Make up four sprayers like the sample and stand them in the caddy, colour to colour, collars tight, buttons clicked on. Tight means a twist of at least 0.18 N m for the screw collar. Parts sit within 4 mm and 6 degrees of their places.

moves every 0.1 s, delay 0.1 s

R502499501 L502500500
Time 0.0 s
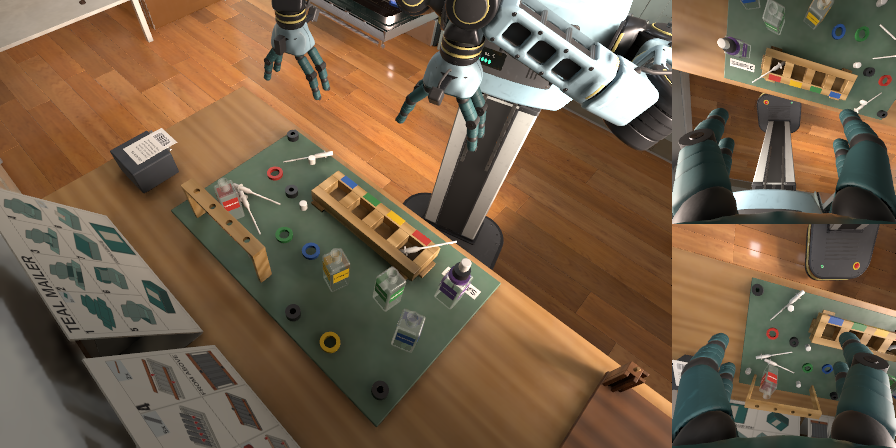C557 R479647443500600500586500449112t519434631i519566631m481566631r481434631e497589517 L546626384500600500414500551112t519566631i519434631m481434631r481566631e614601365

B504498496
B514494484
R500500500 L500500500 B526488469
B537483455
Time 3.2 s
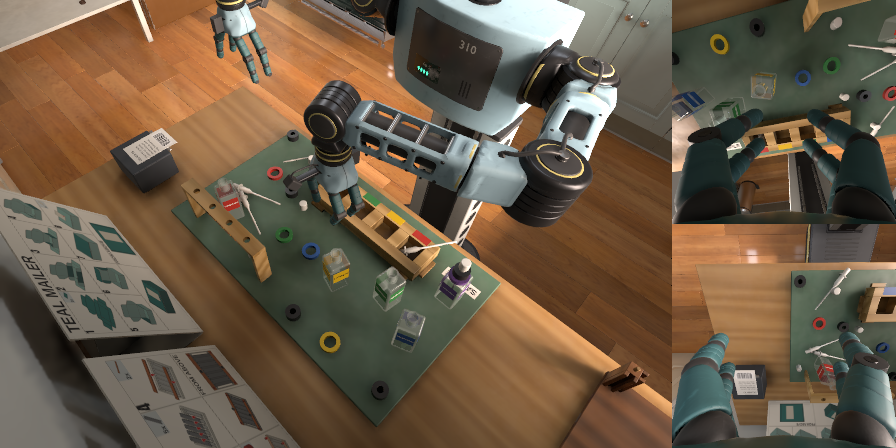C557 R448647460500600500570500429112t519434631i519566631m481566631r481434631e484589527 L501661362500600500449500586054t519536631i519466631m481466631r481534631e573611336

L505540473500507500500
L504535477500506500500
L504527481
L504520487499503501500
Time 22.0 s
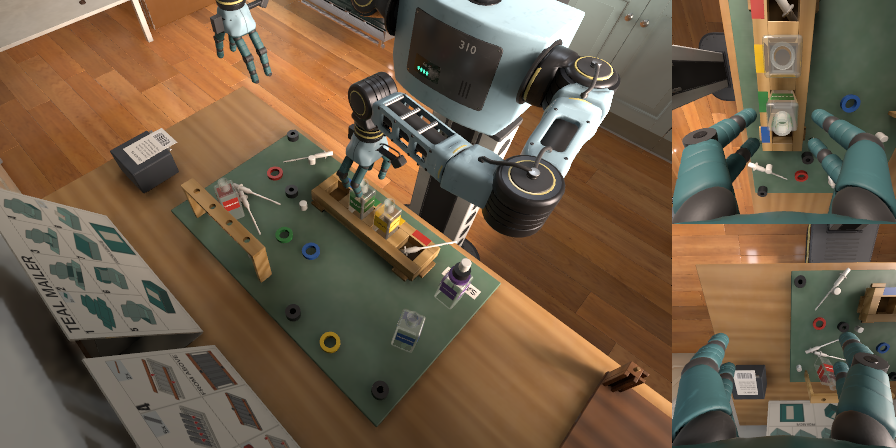C557 R448647460500600500570500429112t519434631i519566631m481566631r481434631e484589527 L517673394499600499430499429059t519537631i519463631m481463631r481537631e571617337

L518489435500491500500
L520495428500490499500
L521500425500488499500
L521504424500488499500
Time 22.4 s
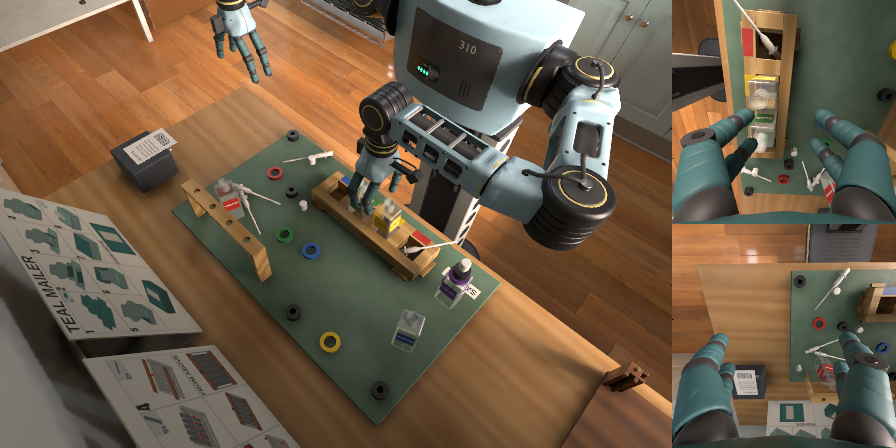C557 R448647459500600500570500429112t519434631i519566631m481566631r481434631e484589527 L522669374499600500436499423062t519539631i519461631m481461631r481538631e588617329

L521507424499487500500
L521509423499487500500
L521510423499487500500
L521511423499488499500
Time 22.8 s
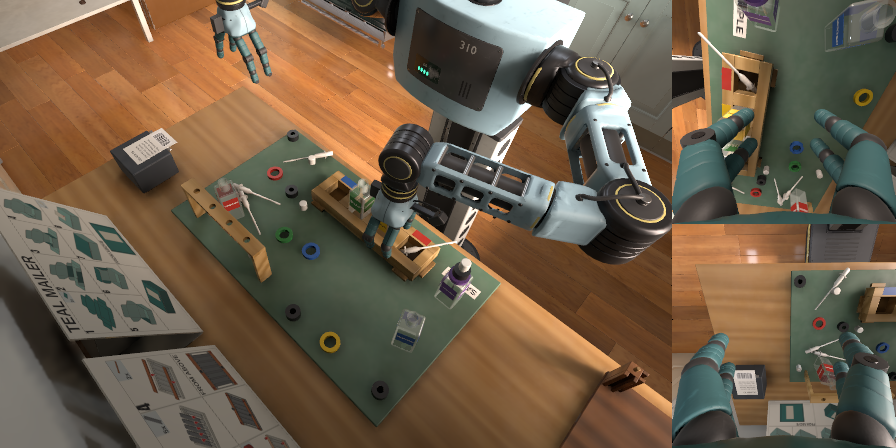C557 R448647460500600500570500429112t519434631i519566631m481566631r481434631e484589527 L528671350499600500447500415062t519539631i519461631m481461631r481538631e604618327

L520511427499490499500e529500499
L519512432499492500500
L516510444499494500500
L512508458499495500500
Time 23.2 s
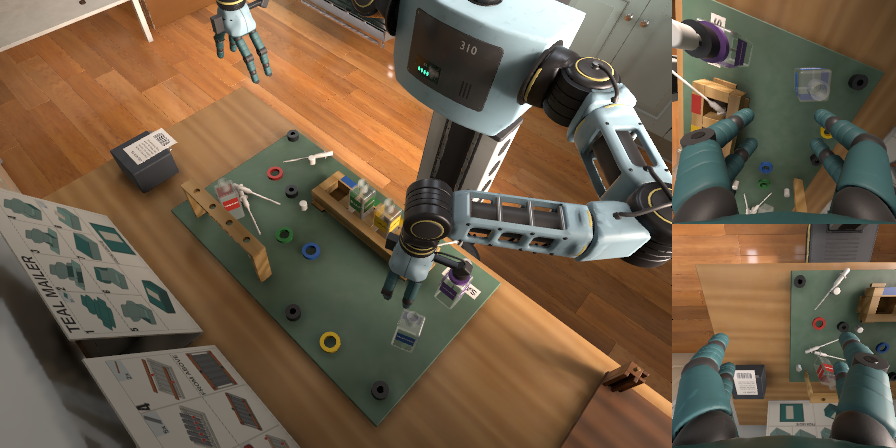C557 R448647459500600500570500429112t519434631i519566631m481566631r481434631e484590527 L534674327500600501457500410062t519539631i519461631m481461631r481538631e612619327

L508505474
hold
hold
hold
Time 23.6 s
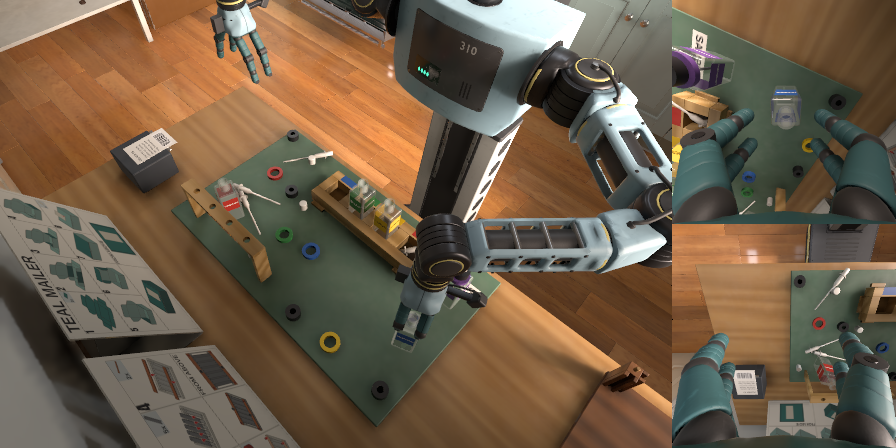C557 R448647459500600500570500429112t519434631i519566631m481566631r481434631e484589527 L537676319500600500460500408062t519539631i519461631m481461631r481538631e613619327

hold
L501514500
L501527500
L501538500
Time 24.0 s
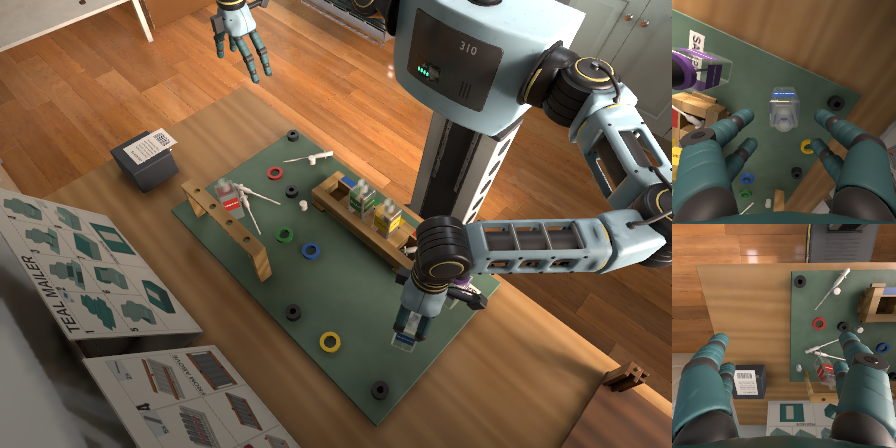C557 R448647460500600500570500429112t519434631i519566631m481566631r481434631e484589527 L537679319500600500460500408062t519539631i519461631m481461631r481539631e613620327

L500539500
L501533500
L501523501
L501513500
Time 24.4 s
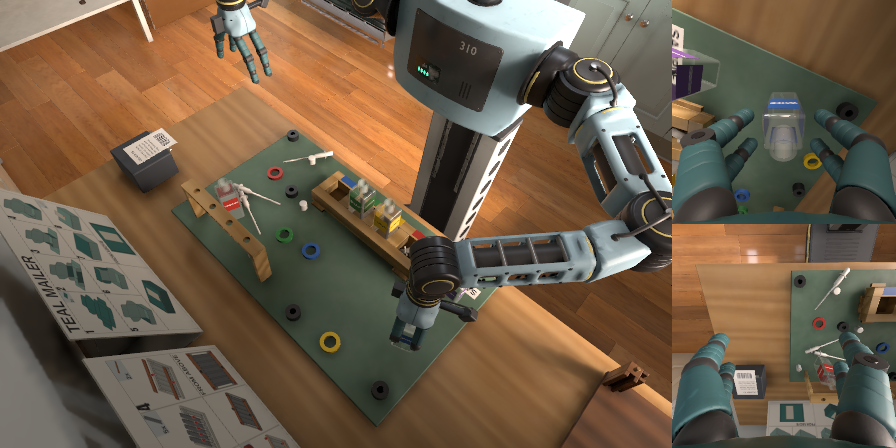C557 R448647459500600500570500429112t519434631i519566631m481566631r481434631e484589527 L537690318500600500460500408062t519539631i519461631m481461631r481539631e612624327

hold
hold
Lt500493500i500506500m500506500r500494500
Lt500487500i500512500m500512500r500488500
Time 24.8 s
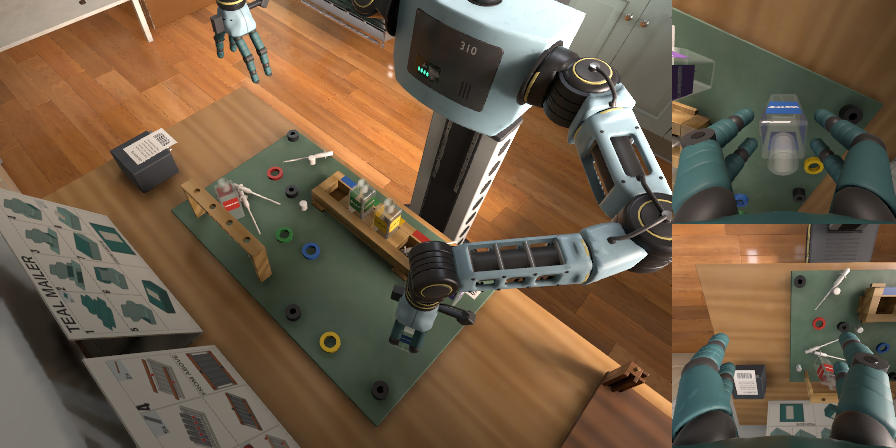C557 R448647459500600500570500429112t519434631i519566631m481566631r481434631e484589527 L537692318500600500460500408060t519538631i519462631m481462631r481538631e612625327

Li500512500m500512500r500488500
Lt500496500i500504500m500504500r500496500
L501499501t500496500i500507499m500507499r500493499
Lt500490498i500516496m500516496r500485496
Lt500485496i500524493m500524493r500477493
hold
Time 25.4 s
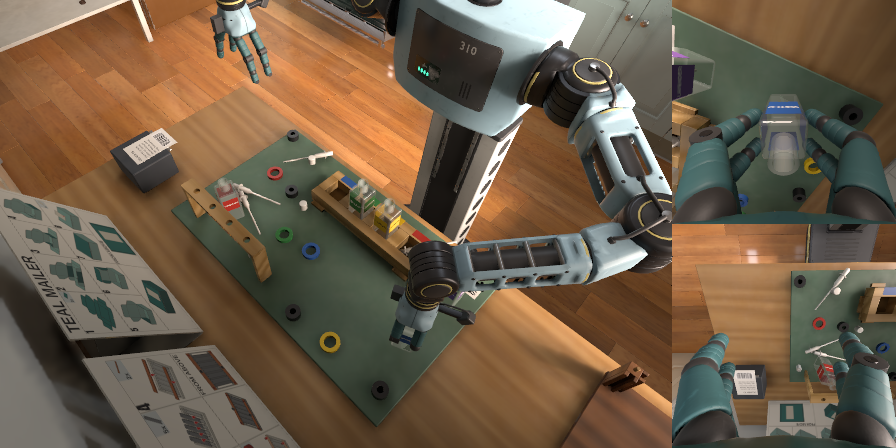C557 R448647459500600500570500429112t519434631i519566631m481566631r481434631e484589527 L537692319500600500460500408040t519527631i519471631m481471631r481528630e612624327

hold
Lr500479494
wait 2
L500491499
L496482500500501500500
L487471504500502500500
L476463512500503500500
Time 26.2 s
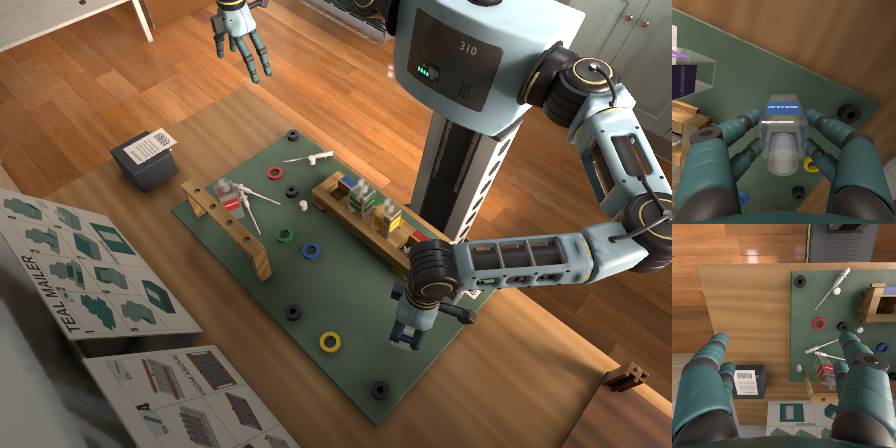C557 R448647459500600500570500429112t519434631i519566631m481566631r481434631e484589527 L536689318500600500460499408040t519527630i519471631m481471631r481528630e611623327

L468459528500505500500
L464457543499506500500
L464460556500507500500e461484502
L466463563500508500500
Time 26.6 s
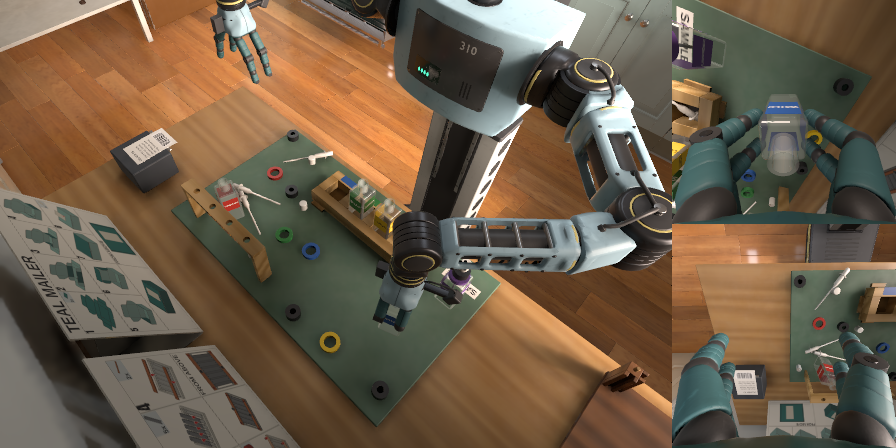C557 R448647459500600500570500429112t519434631i519566631m481566631r481434631e484589527 L526677327500600499455499411040t519527630i519471631m481471631r481528630e601619327

L468467568500508500500
L470471571500509500500
L472475573500509500500
L474477574501510500500
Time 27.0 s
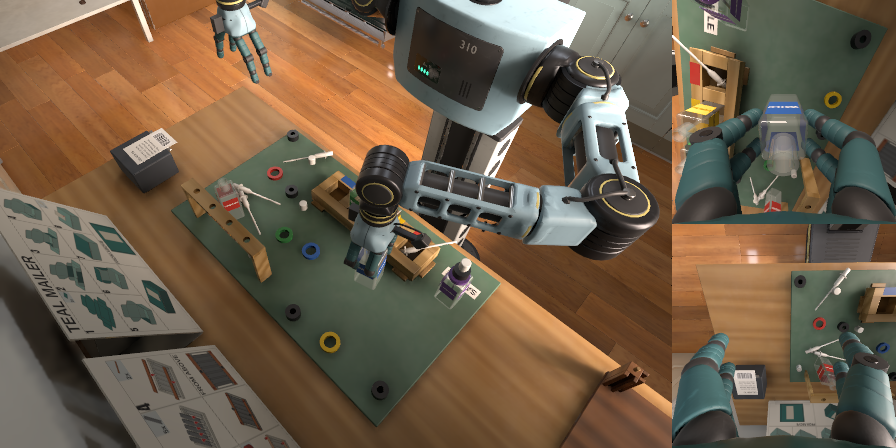C557 R448647460500600500570500429112t519434631i519566631m481566631r481434631e484589527 L515666348500600499447499415040t519527630i519471631m481471631r481528630e587615330

L476480576501510500500
L478483577501510500500
L480487578500509501500
L482491580501509501500
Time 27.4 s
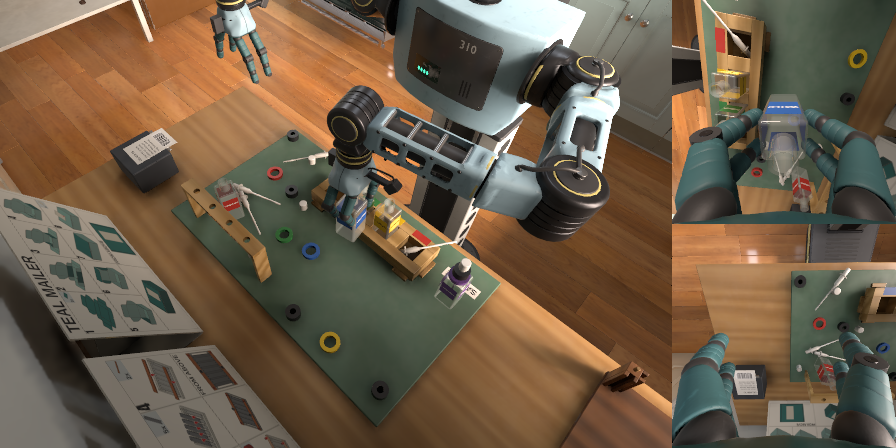C557 R448647460500600500570500429112t519434631i519566631m481566631r481434631e484589527 L507660372500600499439499421040t519527630i519471631m481471631r481528630e571612337

L485499580501508501500
L489506579501508500500
L497518571501506500500
L504529560501505501500
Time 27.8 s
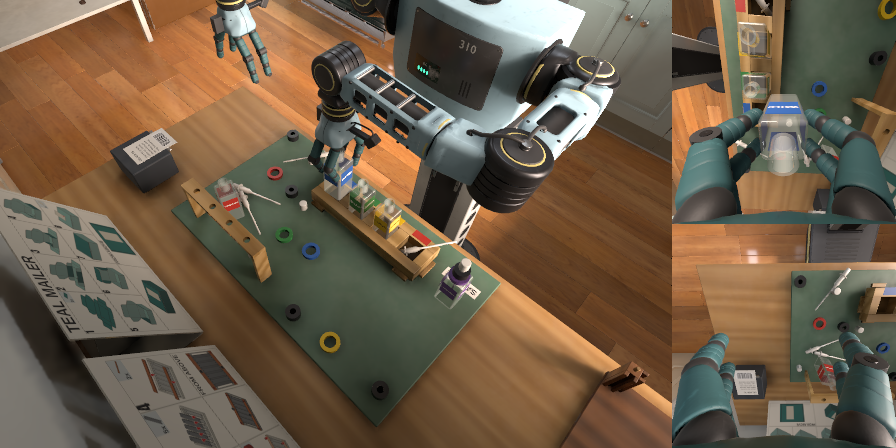C557 R448647460500600500570500429112t519434631i519566631m481566631r481434631e484589527 L501660397500600499432499427040t519527630i519471631m481471631r481528630e557611349

L507539541501503501500
L507546523501502501500
L505544510
L503538503
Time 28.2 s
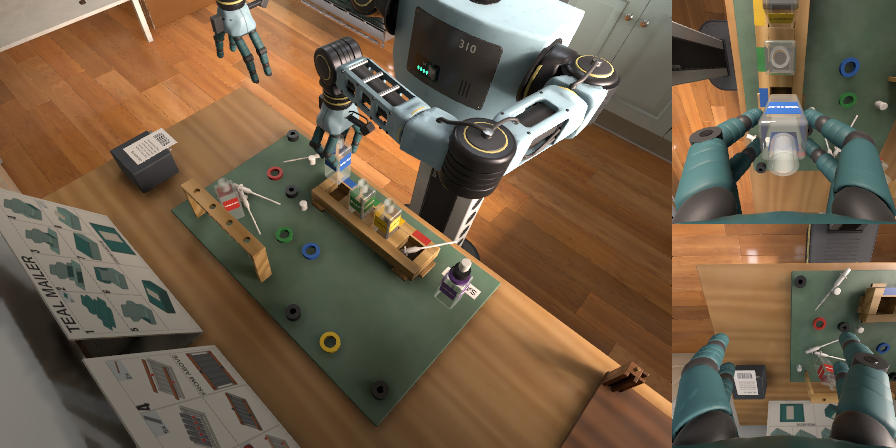C557 R448647460500600500570500429112t519434631i519566631m481566631r481434631e484589527 L503672410500600499429499430040t519527630i519471631m481471631r481528630e553617353

L502525501
hold
hold
hold
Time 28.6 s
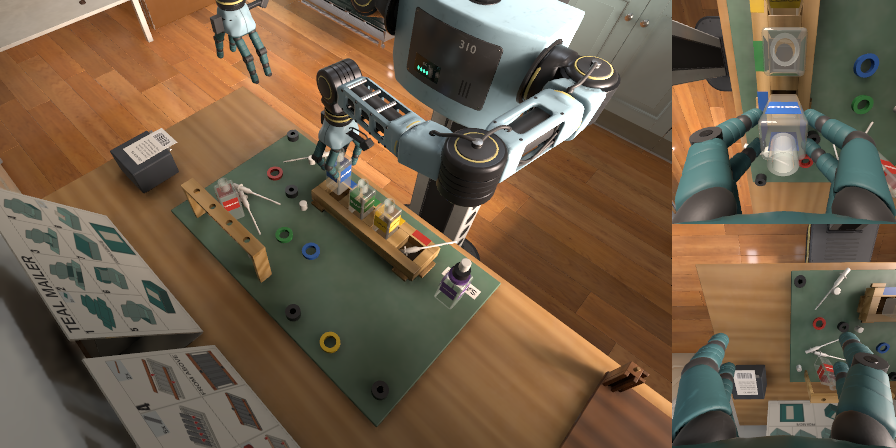C557 R448647460500600500570500429112t519434631i519566631m481566631r481434631e484589527 L503680411500600499429499430040t519527630i519471631m481471631r481528630e553620353

hold
L501503498
L501506498500501500500
L501510498
L501512499
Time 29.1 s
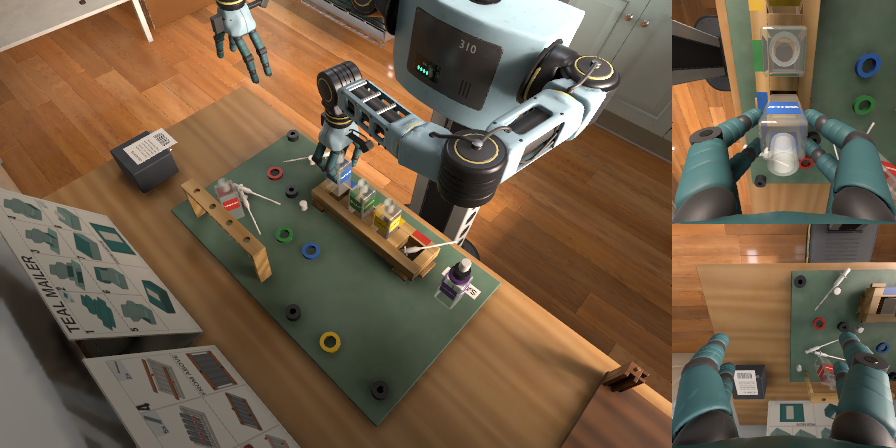C557 R448647460500600500570500429112t519434631i519566631m481566631r481434631e484589527 L503681410500600499429499430040t519527630i519471631m481471631r481528630e553621353

L501514500
L502516500
L502517500
L502516500
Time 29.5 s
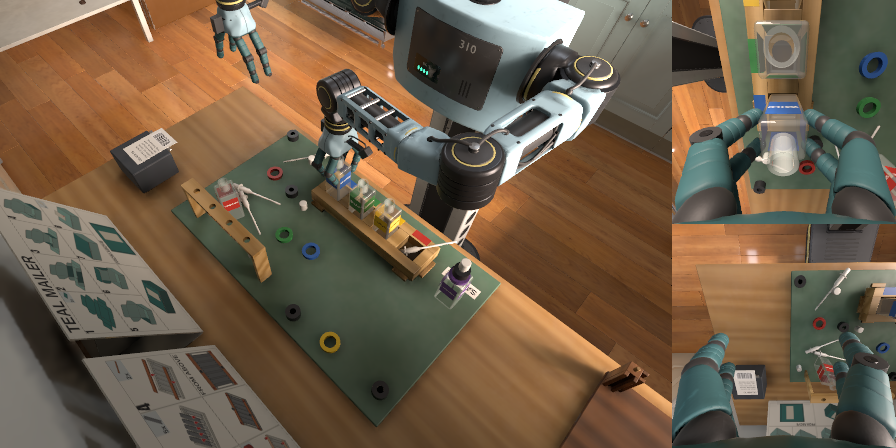C557 R448647460500600500570500429112t519434631i519566631m481566631r481434631e484589527 L503686410500600499428499430040t519527630i519471631m481471631r481528630e553623353

L501512500
L501508500
hold
hold
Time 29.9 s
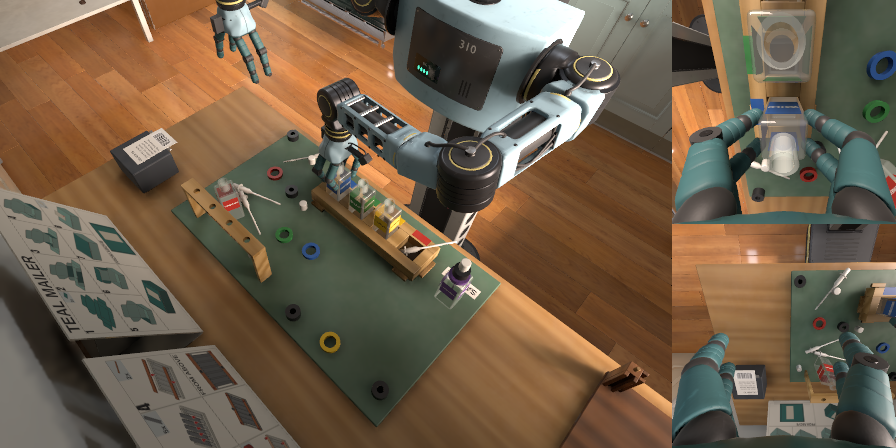C557 R448647460500600500570500429112t519434631i519566631m481566631r481434631e484589527 L503690410500600499428499430040t519527630i519471631m481471631r481528630e553625354

hold
Lt500490497i500517495m500517495r500484496
Lt500497499i500506499m500506499r500495499
Lt500501500i500499500m500499500r500501500
Lt500503500i500497500m500497500r500503500
Lt500505500i500495500m500495500r500505500
Lt500507500i500493500m500493500r500507500
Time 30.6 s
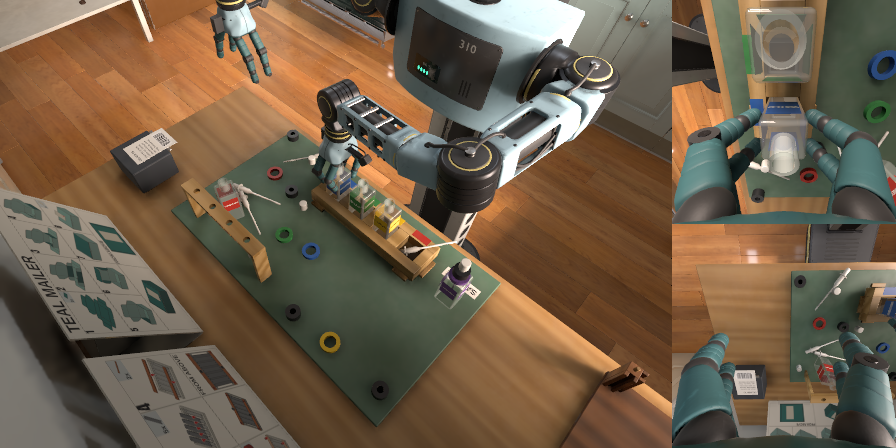C557 R448647460500600500570500429112t519434631i519566631m481566631r481434631e484589527 L503690410500600499428499430047t519531630i519468631m481469631r481531631e553625354

Li500495500m500495500
Li500498500r500503500
hold
hold
L502489500
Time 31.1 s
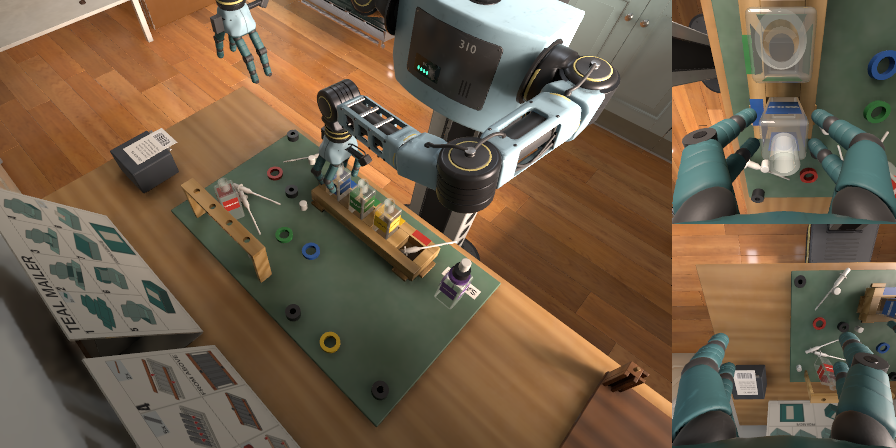C557 R448647460500600500570500429112t519434631i519566631m481566631r481434631e484589527 L503690410500600499428499430056t519536630i519464631m481464631r481536631e553625354

L502477500
L502458499
L503445498500499500500t500494500i500506500m500506500r500494500
L511442492499495498500t500488500i500512500m500512500r500488500
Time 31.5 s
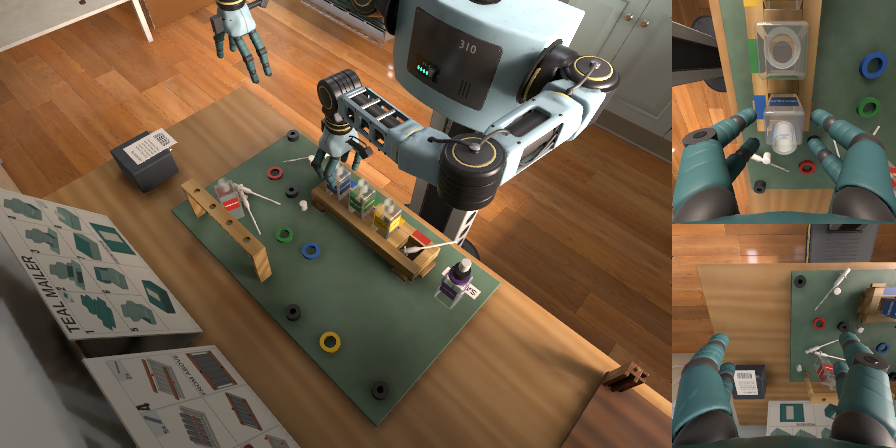C557 R448647460500600500570500429112t519434631i519566631m481566631r481434631e484589527 L503680410499600499429499430055t519535630i519465631m481465631r481535631e554620353

L521447484497491497500i500512500m500512500
L536461471495486494500t500489500i500512500m500512500r500488500
L549476460494481492500t500498501i500502500m500502500r500498500
L558493452493477489500t500496499i500507498m500507498r500493498
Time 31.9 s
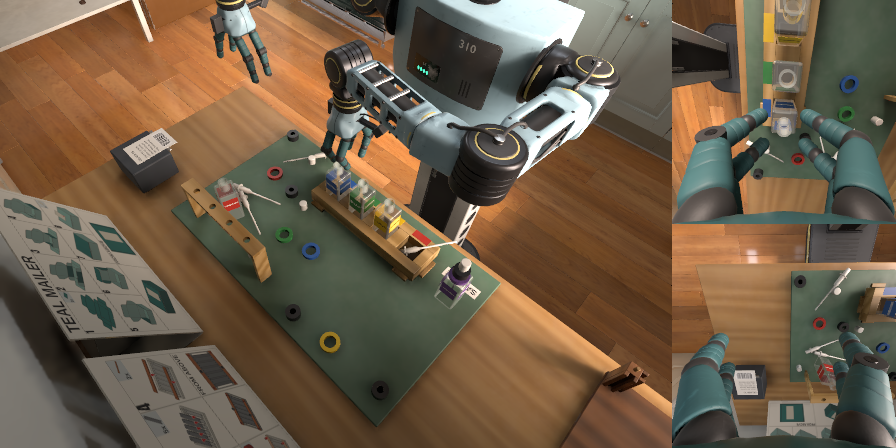C557 R448647460500600500570500429112t519434631i519566631m481566631r481434631e484589527 L512666403504600496438499422029t519522631i519477631m481477631r481523631e559613346

L562505449493474488500t500497500i500505500m500504500r500496500
L563515449493473486500t500496500i500504500
L563522450494472485500t500497501i500503501m500503501r500498501
L563528452495472485500t500499500i500503500m500503500r500497500
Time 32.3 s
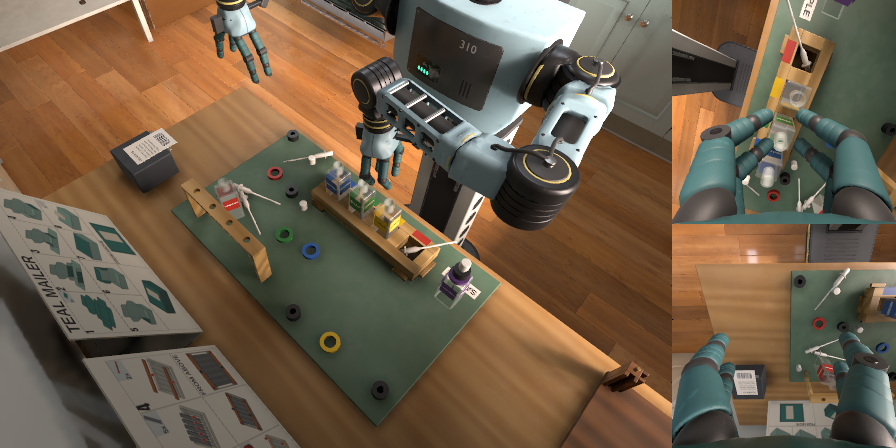C557 R448647460500600500570500429112t519434631i519566631m481566631r481434631e484589527 L528668389516598493459500409022t519520631i519481631m481481631r481519630e570613338

L562533453496473485500t500492498i500513496m500512496r500488497e554513476
L559538457497476487500t500497499i500504499m500504499r500497499e554514481
L555541463498479488500t500493498i500510497m500510497r500491497
L544539473499485491500t500503501i500494502m500495502r500505502
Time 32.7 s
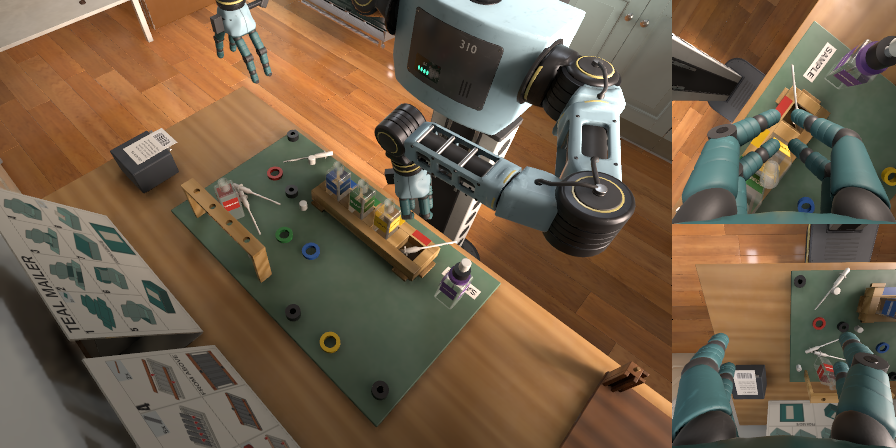C557 R448647460500600500570500429112t519434631i519566631m481566631r481434631e484589527 L549680373533594497489500401009t519514630i519489629m481488629r481513629e591618328

L533533483500489494500
L520522491t500504502
L511511496499497498500
hold
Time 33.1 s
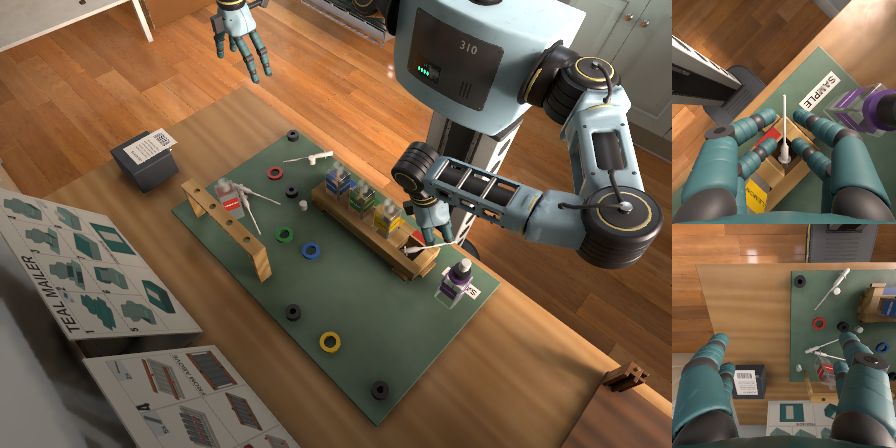C557 R448647460500600500570500429112t519434631i519566631m481566631r481434631e484589527 L558689369538592500499501400018t519517631i519484631m481484631r481517631e599622327

L502501500
L501500500500500500500
hold
L503504500
L506513501
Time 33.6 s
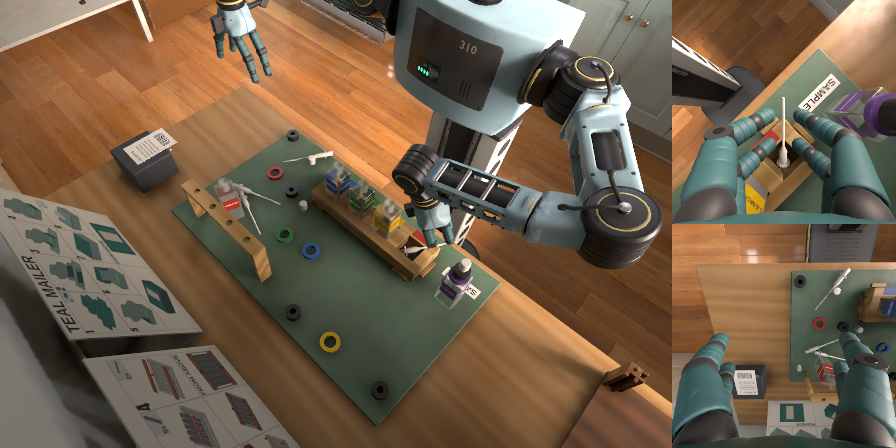C557 R448647460500600500570500429112t519434631i519566631m481566631r481434631e484589527 L558689369539592500499500400018t519517631i519483631m481483631r481517631e599622327

L510521501
L512525501
L511523500
L509517500
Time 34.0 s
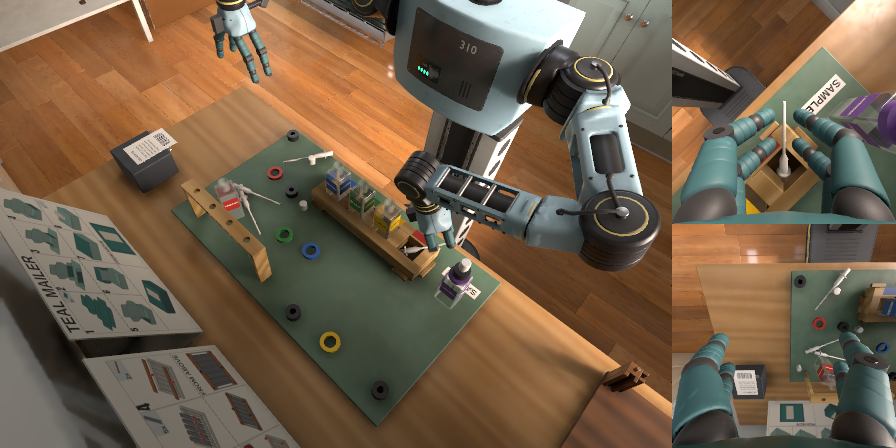C557 R448647460500600500570500429112t519434631i519566631m481566631r481434631e484589527 L560695369539592500499500400018t519517631i519483631m481483631r481517631e600625327

L506511500
hold
hold
hold
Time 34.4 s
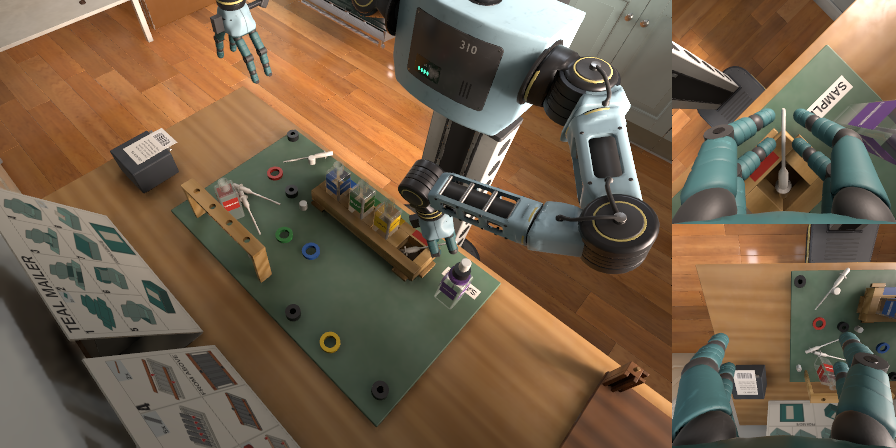C557 R448647460500600500570500429112t519434631i519566631m481566631r481434631e484589527 L562699369539592500499500400018t519517631i519483631m481483631r481517631e601626327

Lt500494500i500505500m500505500r500495500
hold
Lt500494500r500495500
Lt500494500i500505500m500505500r500495500
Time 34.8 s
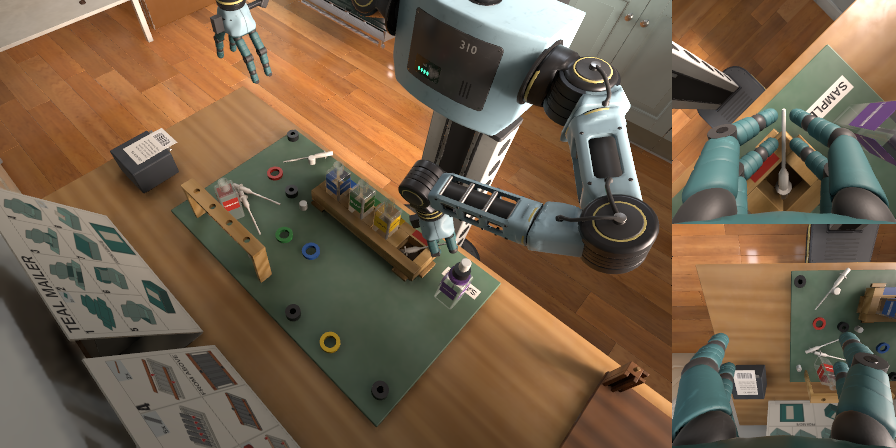C557 R448647460500600500570500429112t519434631i519566631m481566631r481434631e484589527 L562699369539592500499500400008t519512631i519487631m481487631r481513631e601626327

Lt500494500i500505500m500505500r500495500
Lt500494500i500505500m500505500r500495500
Lt500499500i500501500m500505500r500494500
Li500500499m500506499r500493499
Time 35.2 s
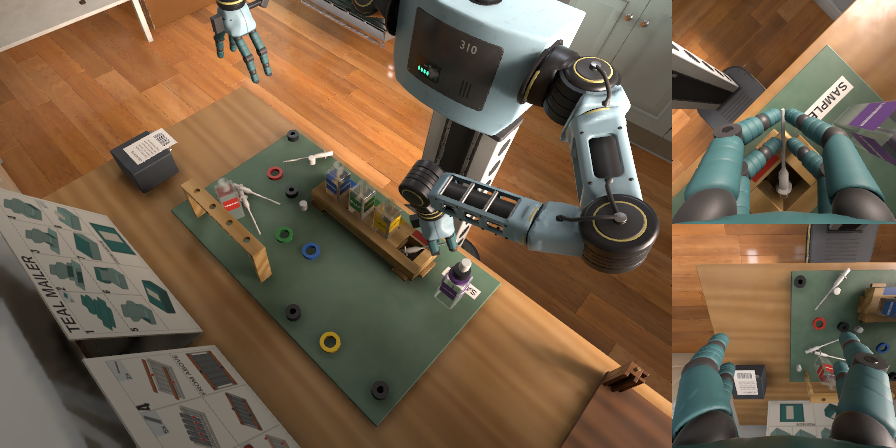C557 R448647460500600500570500429112t519434631i519566631m481566631r481434631e484589527 L562699369539592500499500400002t519507632i519490632m481490632r481510632e601626327

Lt500495497i500506497m500506497r500494497
Lt500491496i500511495m500510495r500490494
L501501501i500511496r500489494
Lr500492496
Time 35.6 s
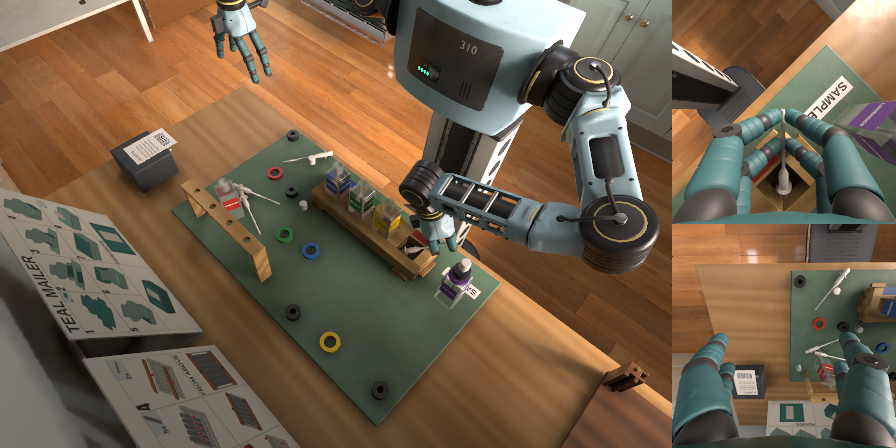C557 R448647459500600500570500429112t519434631i519566631m481566631r481434631e484589527 L562699369539592500499500400000t519506631i519491631m481492631r481507630e601626327

Lm500509496
Lt500495498i500507497m500506497r500496498
hold
L501496500i500508497
L501492500t500493498i500509497m500508497r500494498
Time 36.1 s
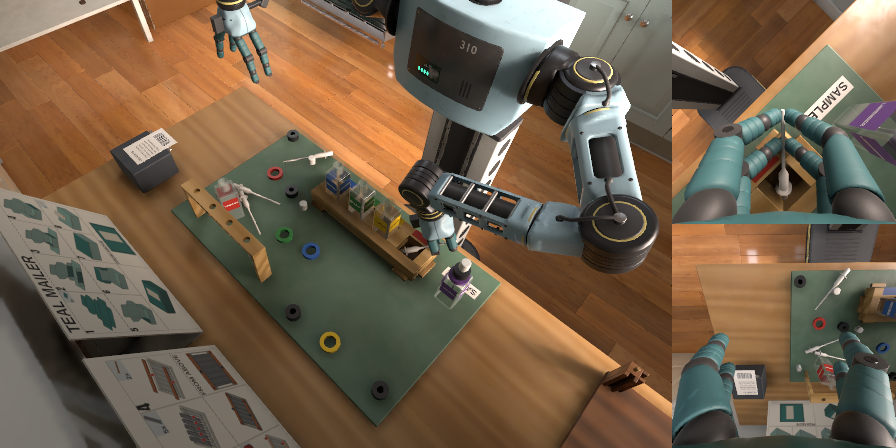C557 R448647460500600500570500429112t519434631i519566631m481566631r481434631e484589527 L562699369539592500499500400000t519506631i519491631m481492631r481508630e601626327

L501486500t500494498i500508497m500507497r500495498
L501482500i500507497
L501479500
L501478500i500508496
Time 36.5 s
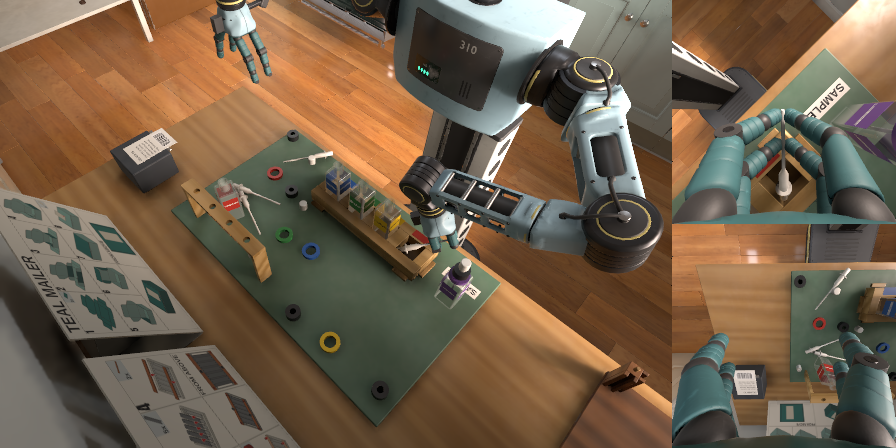C557 R448647460500600500570500429112t519434631i519566631m481566631r481434631e484589527 L562695369539592500499500400000t519506632i519491631m481491631r481508631e602625327

L500478499t500493497i500509496m500508497r500494498
L497479496t500494497m500506497r500495498
L488483486500502503500t500493497m500507497r500494498
L478488473500505506500t500495498i500508497m500505498r500495498
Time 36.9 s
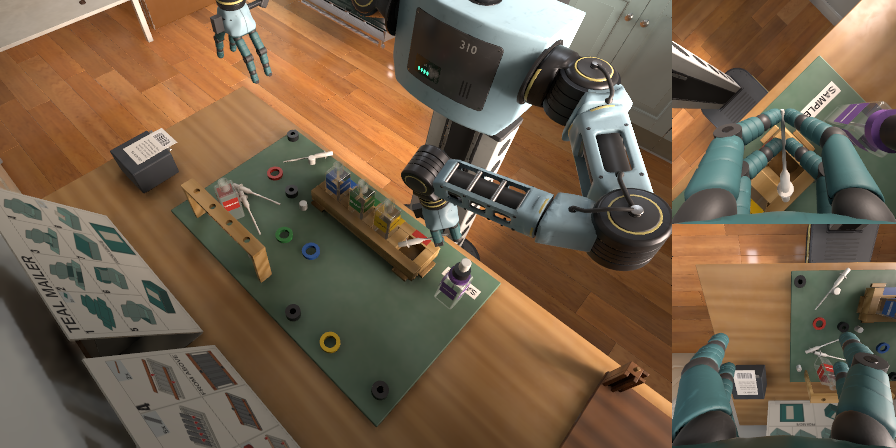C557 R448647460500600500570500429112t519434631i519566631m481566631r481434631e484589527 L561688368538592500499500400000t519506631i519491631m481492631r481508631e603621327

L468496460500509510500e505491499
L463504450501512513500e508493499
L462513445502514517500t500494497i500510496m500507498r500494498
L463521443502515519500t500493497m500508497r500493497
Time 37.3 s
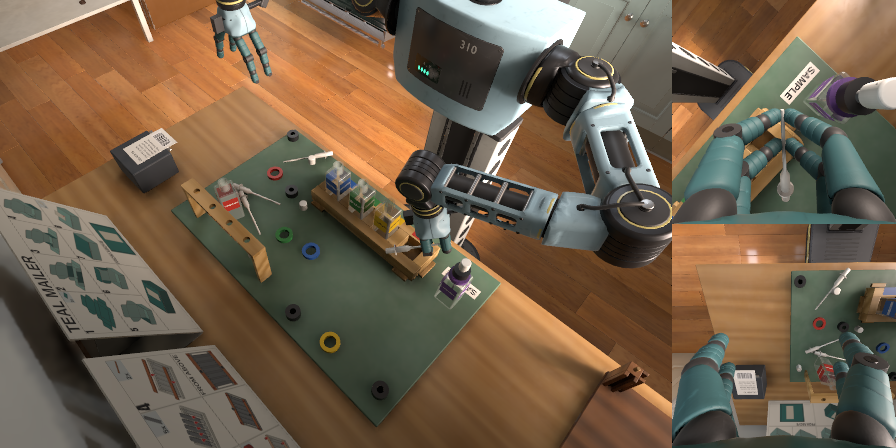C557 R448647460500600500570500429112t519434631i519566631m481566631r481434631e484589527 L551687356529596498489501401000t519506631i519491631m481492631r481508631e605619327

L466528445503516519500i500512495
L471534448503515518500t500493497m500508496
L480537459502513515500
L490538472501510512500i500511495
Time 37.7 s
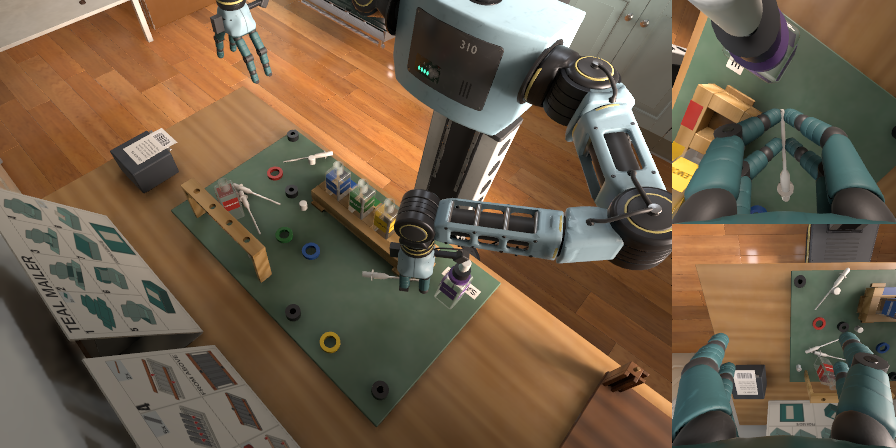C557 R448647459500600500570500429112t519434631i519566631m481566631r481434631e484589527 L540696339510599499473502404000t519506631i519491631m481492631r481508631e608623327

L501532488501507509500
L508525499501505507500
L509519504
L507516504t500494497i500510496m500506498r500494498
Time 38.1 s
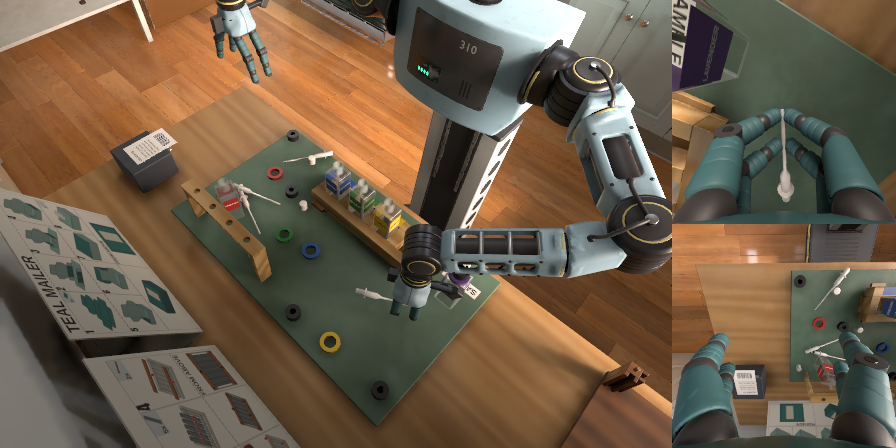C557 R448647459500600500570500429112t519434631i519566631m481566631r481434631e484589527 L539705335501600500466501406000t519506631i519491631m481492631r481508631e612626327

L503512502i500508496m500505498r500496498
L501508501
Lt500495498i500509496
L501502500
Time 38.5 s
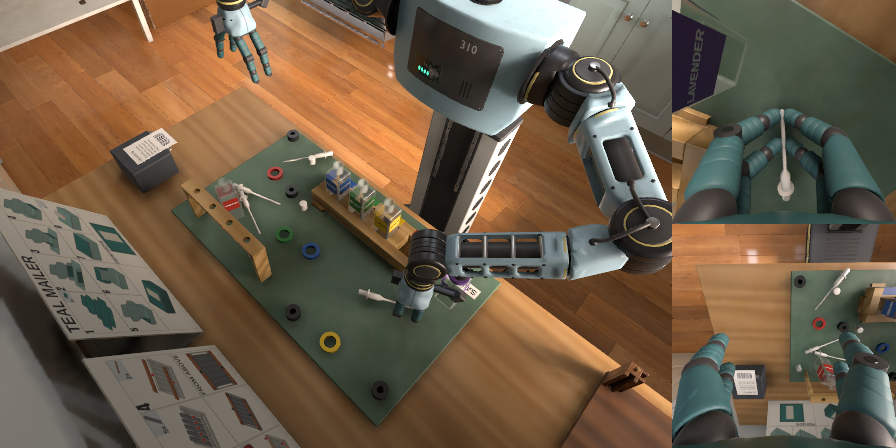C557 R448647459500600500570500429112t519434631i519566631m481566631r481434631e484589527 L540709335499600501465500406000t519506631i519490631m481492631r481508631e612628327

hold
hold
Lt500496499i500507498m500504499r500497499
Lt500499499i500502499m500501499r500499499
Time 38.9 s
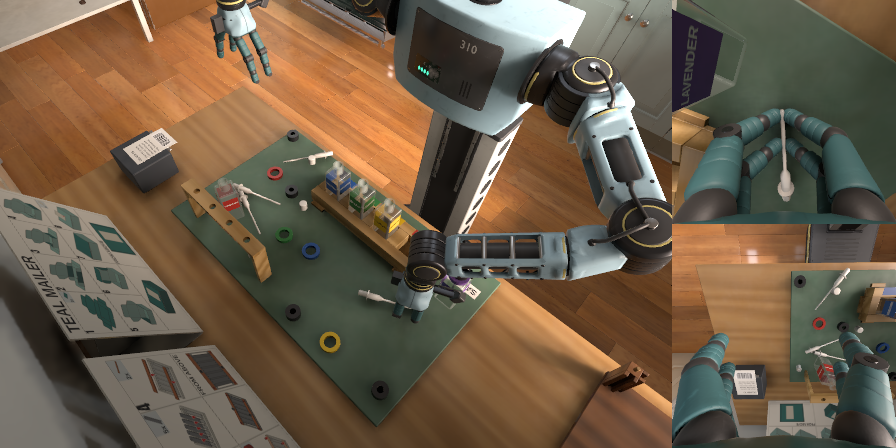C557 R448647460500600500570500429112t519434631i519566631m481566631r481434631e484589527 L540710335499600500465500406000t519506631i519490631m481492631r481508631e612628327

Lt500501500i500499500m500499500r500501500
Lt500504500i500497500m500497500r500503500
Lt500505500i500495500m500495500r500505500
Lt500511500i500491500m500492500r500508500
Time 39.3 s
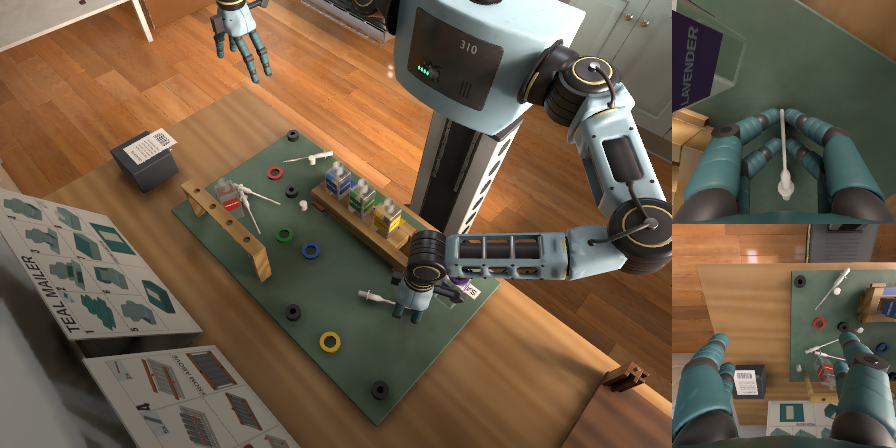C557 R448647460500600500570500429112t519434631i519566631m481566631r481434631e484589527 L540710335499600500465500406005t519509631i519488631m481489631r481511631e612628327

Lt500511500i500493500m500494500r500505500
Lt500510500i500494500m500497500r500503500
Li500498500m500499500
Li500501500
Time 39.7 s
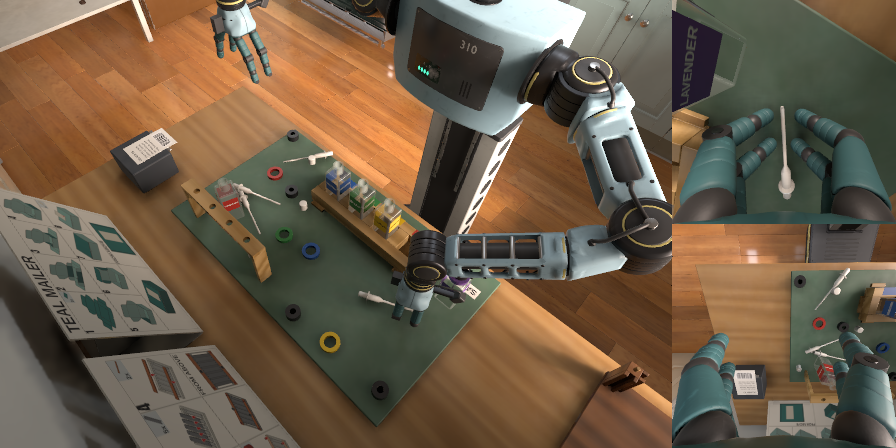C557 R448647460500600500570500429112t519434631i519566631m481566631r481434631e484589527 L540710335499600500465500406023t519520631i519481631m481484631r481516631e612628327

Lt500496499i500506498m500505498r500495498
Lt500491498i500511497m500510497r500490497
Lm500510497
hold
